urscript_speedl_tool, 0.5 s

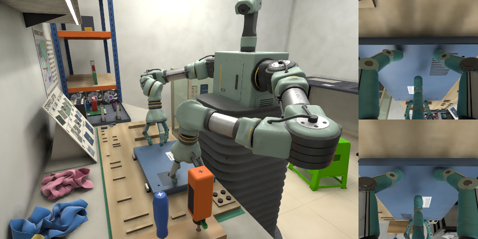R -93 409 852, 9 96 -25, 99 -13 -12, 59, tips 0 -38 147, 32 19 146, -33 19 147. L 10 409 604, -10 97 24, -62 13 -77, 59, tips 0 38 147, 32 -19 147, -33 -19 147. Base. Camera 467, 0 33 94, 100 0 0

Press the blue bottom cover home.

speedl(in_tool([0.001, 0.000, 0.006, -0.01, 0.02, 0.00]), a=5) # right
rq_move(146) # right
set_thumb([0.000, 0.000, 0.000]) # right
set_index([0.003, 0.000, 0.000]) # right
set_middle([0.000, 0.000, 0.000]) # right
speedl(in_tool([0.003, 0.003, 0.005, 0.00, 0.00, 0.00]), a=5) # left
rq_move(146) # left
set_thumb([0.000, 0.000, 0.000]) # left
set_index([0.003, 0.000, 0.000]) # left
set_middle([0.000, 0.000, 0.000]) # left
set_base([0.000, 0.000, 0.000])
